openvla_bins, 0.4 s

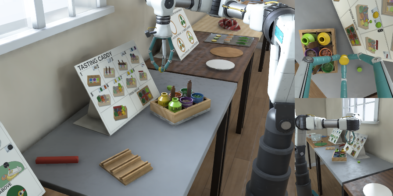R 64 -133 1446, -1 90 44, -12 -44 89, 21, tips 0 -17 198, 15 9 198, -15 8 198. Base. Camera 693, 0 -90 -44

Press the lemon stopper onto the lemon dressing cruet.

132 171 93 128 128 128 28 128 128 128 128 128 128 128 128 128 128 128 128
